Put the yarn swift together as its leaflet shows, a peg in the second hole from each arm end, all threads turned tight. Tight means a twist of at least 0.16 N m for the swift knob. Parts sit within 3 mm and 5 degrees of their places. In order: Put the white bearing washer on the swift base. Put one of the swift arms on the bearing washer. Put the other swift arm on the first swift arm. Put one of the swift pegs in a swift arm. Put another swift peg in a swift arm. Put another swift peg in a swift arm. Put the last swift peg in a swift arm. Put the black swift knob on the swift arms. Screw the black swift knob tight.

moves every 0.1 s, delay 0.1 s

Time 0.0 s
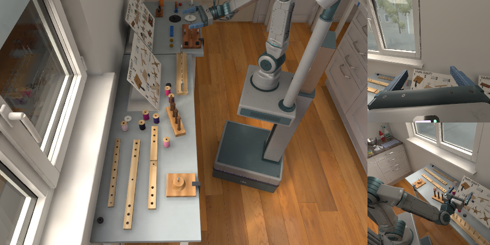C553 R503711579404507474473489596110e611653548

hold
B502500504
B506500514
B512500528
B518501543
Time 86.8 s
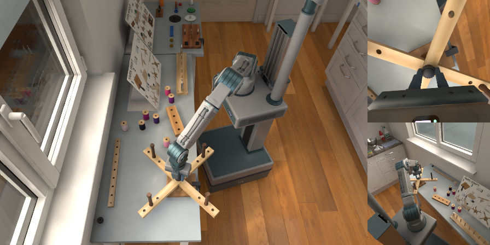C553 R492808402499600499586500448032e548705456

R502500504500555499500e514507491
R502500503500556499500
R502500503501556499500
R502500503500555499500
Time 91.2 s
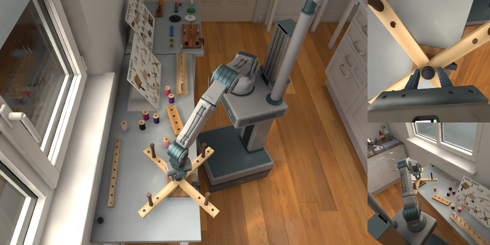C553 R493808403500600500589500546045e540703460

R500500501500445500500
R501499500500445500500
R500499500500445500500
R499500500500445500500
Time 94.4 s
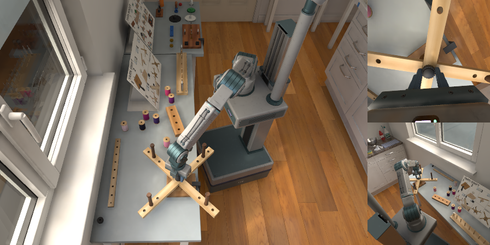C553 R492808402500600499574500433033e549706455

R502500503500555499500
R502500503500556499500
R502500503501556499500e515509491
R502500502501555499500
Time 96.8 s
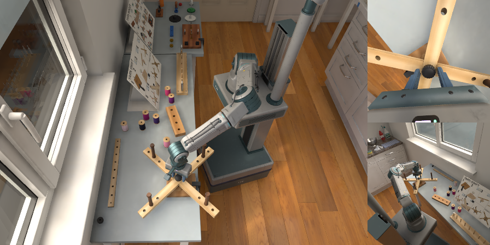C553 R493808403500600500403500526045e564718445

R500500500500444500500
R499499500500444500500
R500499500500443500500e492492505
R500500500500443500500
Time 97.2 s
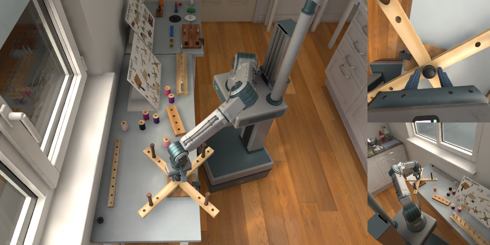C553 R493808403500600500416500446045e560713448

R501500500500444500500
R500499501500444500500
R500500501500444500500
R500500500500444500500e490493506
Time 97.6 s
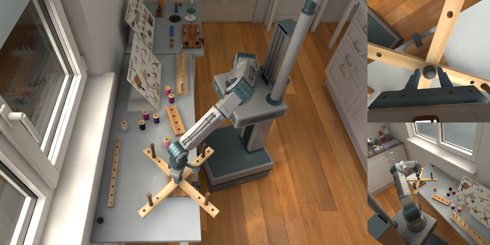C553 R493808403500600500482500402045e556709451

R500500500500444500500
R500500500500444500500
R500500500500444500500
R500500501500444500500
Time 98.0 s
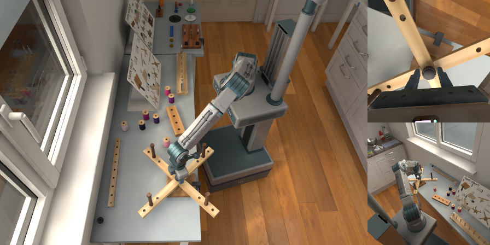C553 R493808403500600500560500420045e550706454

R500499500500444500500e489494507
R500499500500444500500
R500500500500443500500
R499500501500444500500
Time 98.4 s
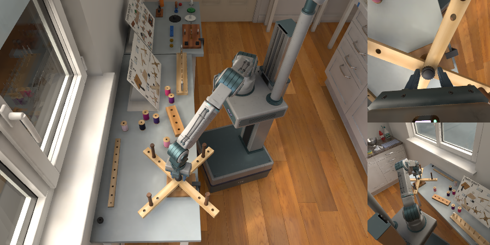C553 R493808403500600500600500491045e545704457

R500500501500444500500
R500500500500444500500e488498508
R500500500500444500500
R500500500500444500500
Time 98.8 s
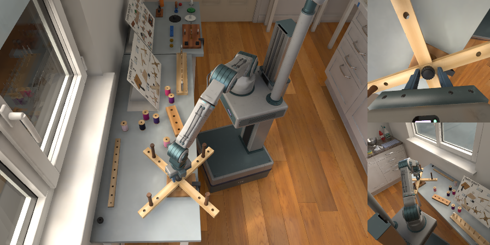C553 R493808403500600500574500567045e539703461

R500499501500444500500
R500500500499444500500
R500500500499444500500e487500508
R500500500500444500500
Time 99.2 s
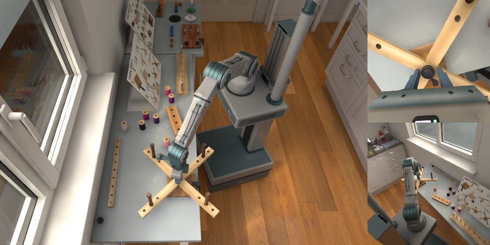C553 R493808403500600500501500600045e533702465

R501499500500444500500
R500500500500447500500
R499500501500467500500
R500500500500488500500
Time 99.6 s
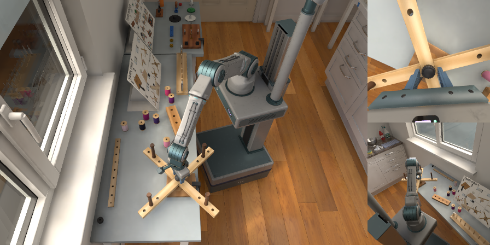C553 R493808403500600500437500578045e528703468

hold
hold
R500500501500500500460
R500500501500500500460
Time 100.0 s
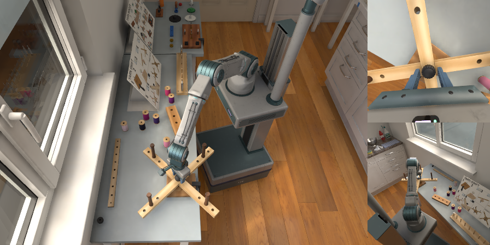C553 R493808403500600500435500576038e528703468

R500500500500500500462
hold
R500500500500504500500
R500500500500523500500
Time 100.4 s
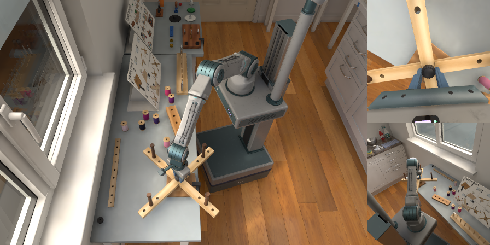C553 R493808403500600500437500578033e528703468

R500500500500543500500
R499500501500553500500e515498490
R499500501500555500500
R499500501500555500500
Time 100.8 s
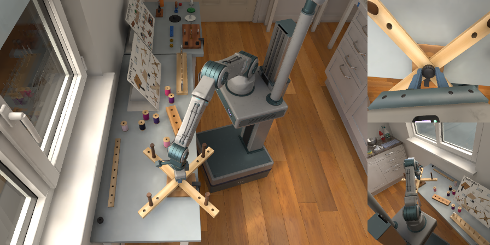C553 R493808402500600500502500600033e533702465

R499500502500555500500
R499500502500556500500
R500500502500556500500
R500500503501555500500e517502489
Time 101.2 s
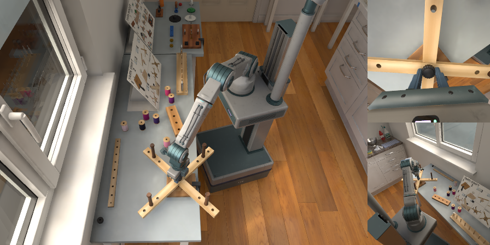C553 R493808402500600499574500567033e539703461

R500500503501555500500
R500500504501556500500
R500500504501556500500
R501500504501555500500
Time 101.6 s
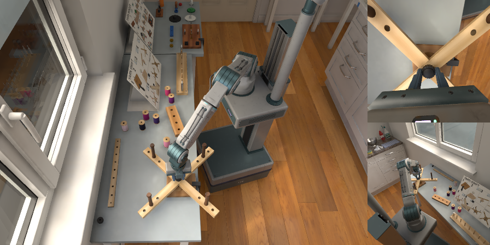C553 R493808402500600499600500492033e545704457

R501500504501555499500e515506490
R502500503501555499500
R501500502501555499500
R501500502500556499500
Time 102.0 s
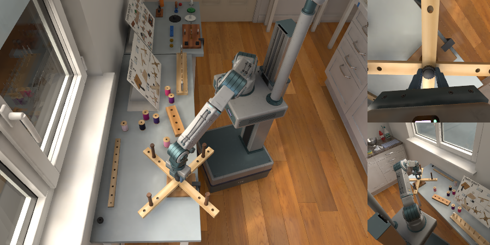C553 R493808402500600499563500423032e550706454

R501500502500556500500
R501500502500555499500e514509492
R501500502500555499500
R501500502500555500500
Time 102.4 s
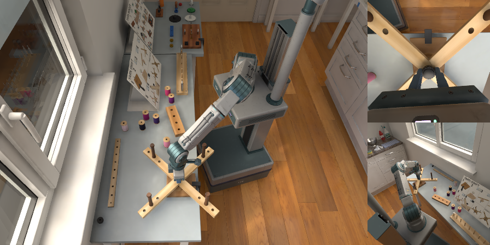C553 R493808403500600500487500401032e556710450

R501500502500555500500
R501500502500556499500
R501500502500556499500
R501500502500555500500e512511493
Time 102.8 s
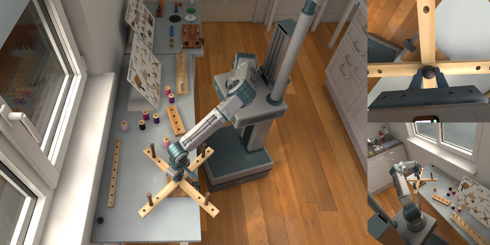C553 R493809403500600500419500441032e560713448

R501500502500555500500
R501500501500555500500
R501500501500556500500
R501500501500556500500e509511494
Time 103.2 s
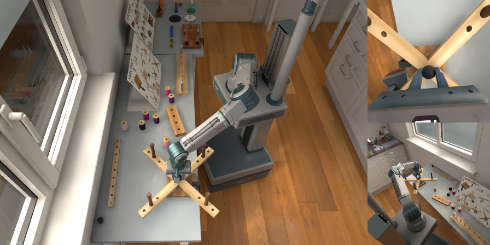C553 R493809403500600500402500518032e564718445

R501500501500552500500
R501500501500537500500
R501500501500520500513
R501500501500508500500
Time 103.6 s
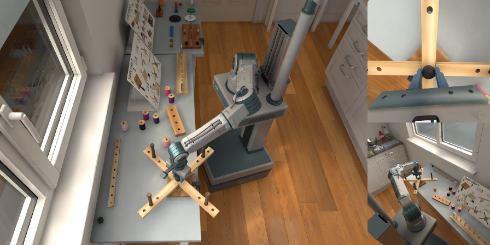C553 R493809403500600500426500567046e566720444

hold
hold
R500500501500496500500
R500500501500478500500
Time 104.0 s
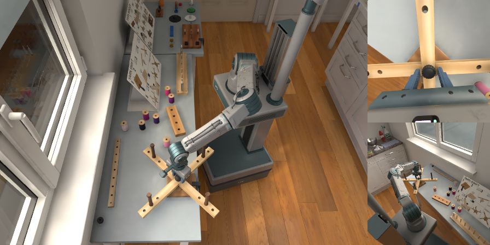C553 R493809403500600500426500567045e566720444

R500500500500459500500e494495502
R499499500500449500500
R500500500500446500500
R500499501500446500500e493491504
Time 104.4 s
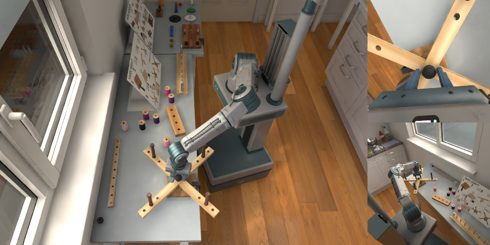C553 R493809403500600500400500506045e563717446

R500499501500447500500
R500500500500447500500
R500500500500447500500
R500500500500446500500
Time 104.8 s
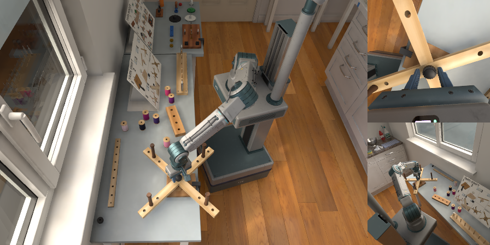C553 R493809403500600500425500434045e560713448

R500499500500446500500e492493505
R500499500500447500500
R500500500500447500500
R500500501500447500500
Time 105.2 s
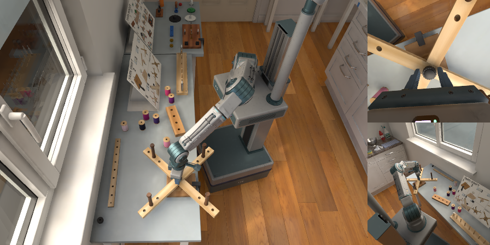C553 R493809403500600500494500400045e555709450

R500500501500447500500
R500499500500446500500
R500499500500450500500e491495506
R500500500500469500500
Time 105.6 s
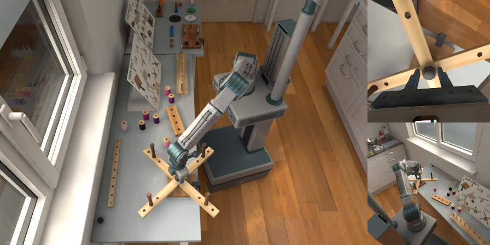C553 R493809403500600500565500424045e550706454

R500500500500488500500
hold
hold
R499500499
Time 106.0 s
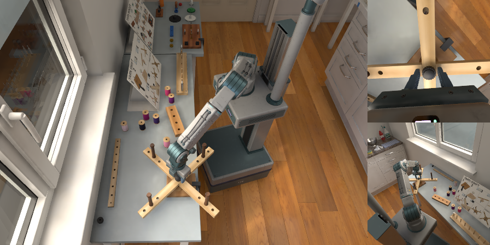C553 R493809403500600500573500432045e550706454

R498500498500501500460
R498500499500500500460
R500500500500500500468
hold
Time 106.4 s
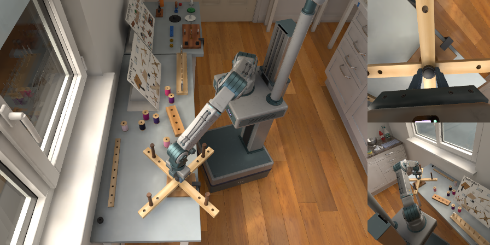C553 R492809402500600500573500431032e550707454

R500500500500504500500
R500500500500523500500
R500500500500544500500
R500500500500554500500
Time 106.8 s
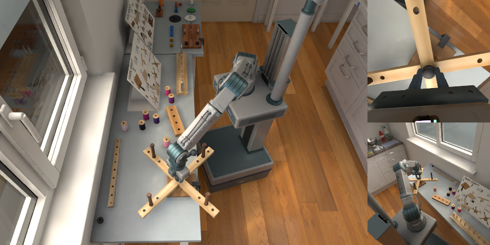C553 R492809402500600500547500412032e552708453

R500500500500556500500
R500500500500556500500e513510491
R500500500500557500500
R500500500500557500500
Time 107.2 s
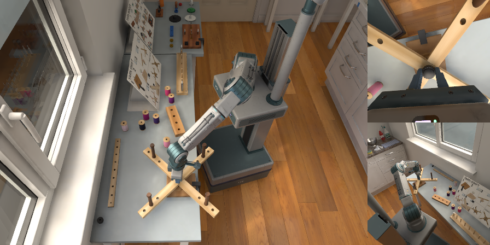C553 R492809403500600500467500406032e557711449

R500500500500556500500
R500500499500556500500
R499500499500556500500e510513493
R499500499500556500500
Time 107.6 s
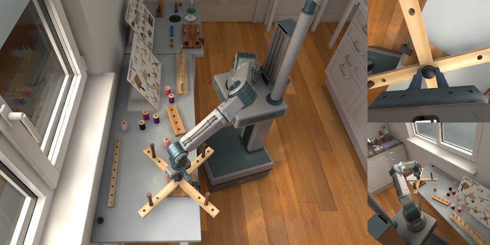C553 R493809403500600500408500460032e561715447

R499500499500556500500
R499500499500557500500
R499500499500557500500e508513494
R499500499500556500500
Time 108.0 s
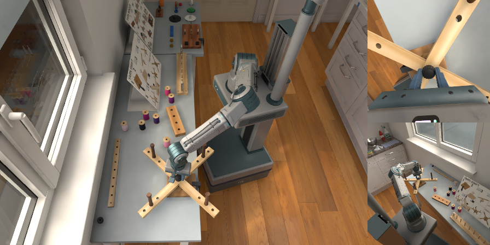C553 R493809403500600500409500541032e564720445

R499500499500553500500
R499500499499538500500
R498500499500521501513
R498500499500508501500
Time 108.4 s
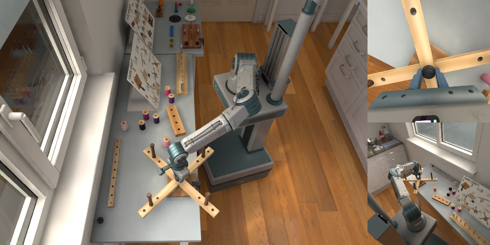C553 R493809402500600500445500584045e566723443

hold
hold
R500500501500496499500
R500500500500478499500
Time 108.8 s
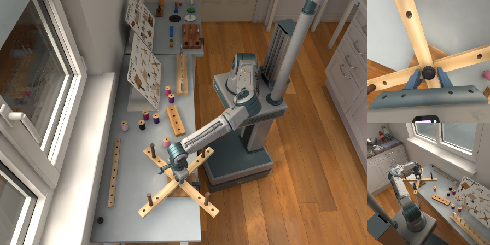C553 R492809402500600500445500583045e566723443

R500500500500458500500e498495502
R500499500500448500500
R501500500500446500500
R500500501500446500500
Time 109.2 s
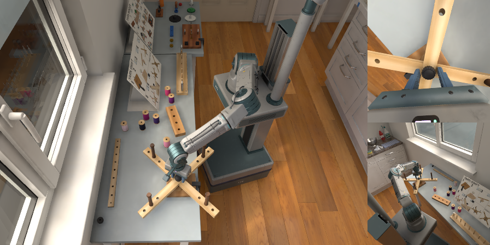C553 R492809402500600500404500530045e564719445

R500500501500445500500e493490505
R500499500500445500500
R500500500500446500500
R500500501500446500500e492491505
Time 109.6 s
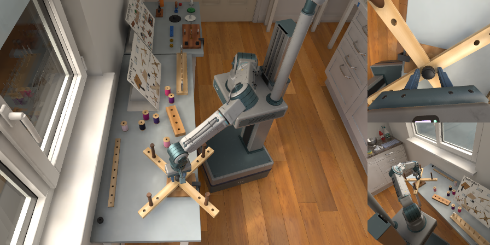C553 R492809402500600500412500452045e560715447

R500500501500446500500
R500500500500446500500
R499499500500446500500
R500499500500446500500e490492506
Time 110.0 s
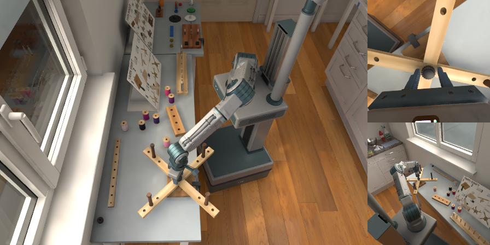C553 R492809402500600500473500404045e556711450

R500499500500446500500
R500500501500445500500
R500500501500445500500e489493507
R500500500501446500500
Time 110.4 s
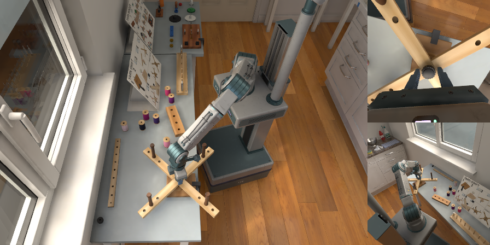C553 R492809403500600499550500414045e552707453

R501500500501450500500
R499500500500468500500
hold
R500499500500498500500
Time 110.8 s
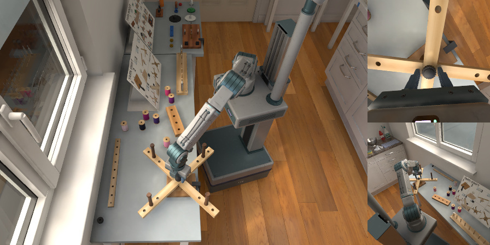C553 R492809402500600500585500447045e548706455

hold
hold
R500500500500501500460
R501500500500500500460
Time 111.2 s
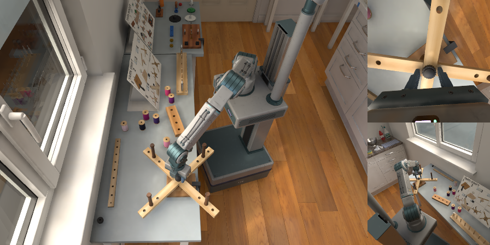C553 R492809402500600500585500447041e548706455

R501500500500500500460
R500500501500500500490
R500500501500504500490
R500500501500523500490
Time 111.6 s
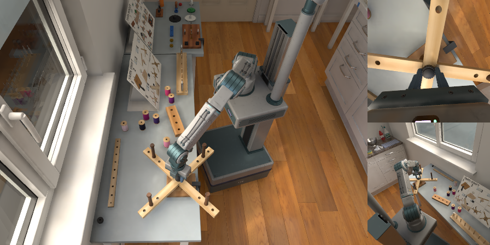C553 R492809402500600500584500446033e548706455

R500500501500544500500
R500500501500554500500e514509490
R500500501500556500500
R500500500500557500500
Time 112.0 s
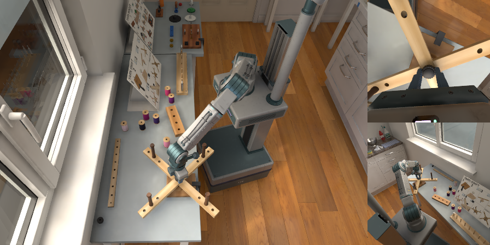C553 R492809402500600500528500404033e553709451

R500500500500557500500
R500500500500556500500
R500500500500556500500e512511492
R500500499500556500500
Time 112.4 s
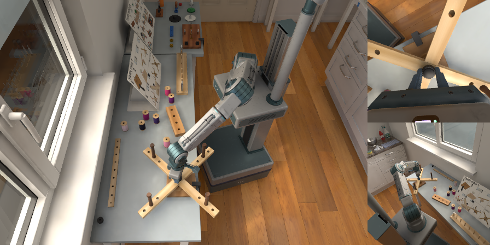C553 R492809403500600500448500415033e558713448

R500500499500556500500
R500500499500557500500
R500500499500557500500
R499500499500556500500e509512494
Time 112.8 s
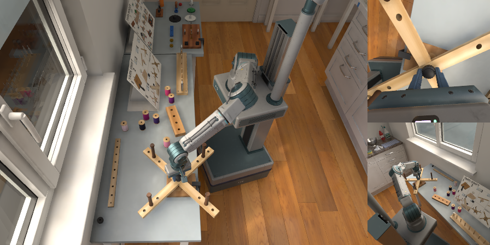C553 R493809403500600500402500481033e562716446

R499500498500556501500
R499500498500556501500
R499500498499554501500
R499500499499539501500
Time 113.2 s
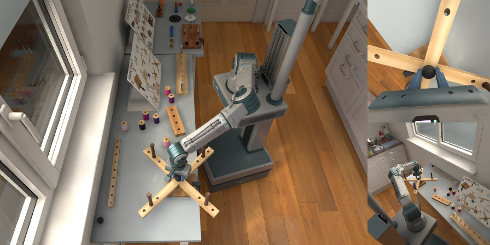C553 R493809402500600500418500557033e565721444

R499500500500521500500e504507498
R500500501500508500500
hold
R500500501500501500500
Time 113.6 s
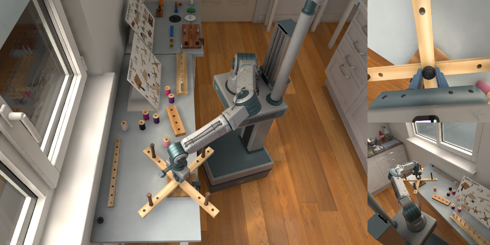C553 R492809402500600500430500572032e566722444

hold
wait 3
R500500500500510500500
R500500500500518500500
R500500500500515500500
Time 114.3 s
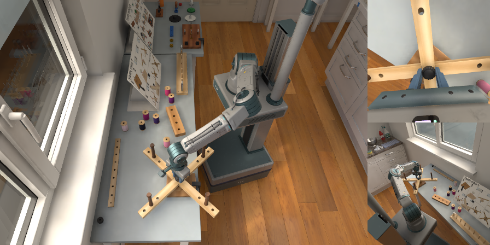C553 R492809402500600500437500578032e566723443

hold
hold
R500500500500501500513
hold
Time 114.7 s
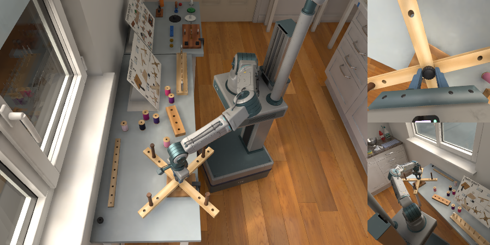C553 R492809402500600500444500583032e566723443

hold
R500500501
R500500501500497500500
R500500500500482500500
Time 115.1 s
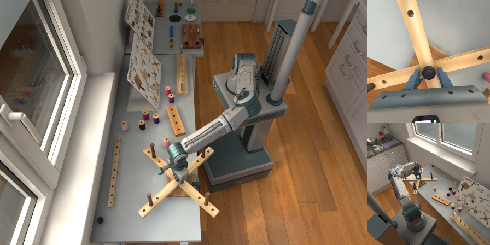C553 R492809402500600500444500583045e566723443

R500500500500465500500
R500500500500456500500
R499499501500457500500e496495502
R500499500500469500500
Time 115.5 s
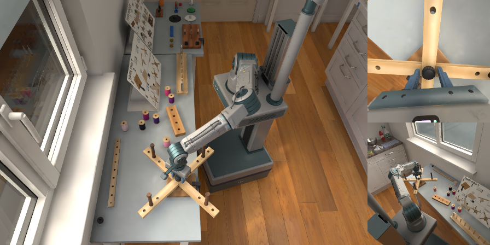C553 R492809402500600500411500545045e564720444

R501500500500482500500
R500500500500492500500
hold
hold
